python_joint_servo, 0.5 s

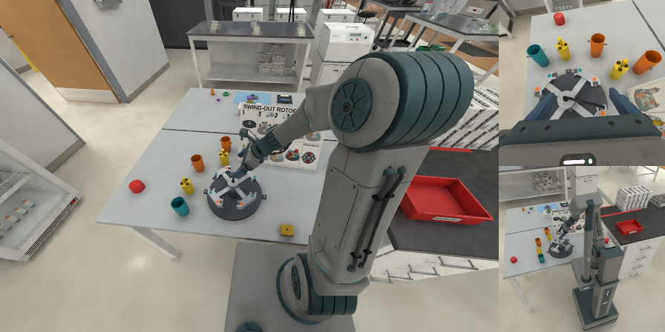R joints -6 15 11 127 63 39 62, 436 253 170, 6 65 -76, 100 -9 0, 104. Torso joints 532. Base. Head 6 50. Camera 0 158 689, 64 7 -76, 11 -99 0
arm.servo_j([-0.113, 0.257, 0.199, 2.220, 1.095, 0.684, 1.076])
arm.gripper.move(0.104)
torso.move(0.532)
base.move(0.000, 0.000, 0.000)
head.move(0.105, 0.871)

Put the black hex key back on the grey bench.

arm.servo_j([0.082, 0.340, 0.240, 2.407, 1.667, 0.919, 0.450])
arm.gripper.move(0.110)
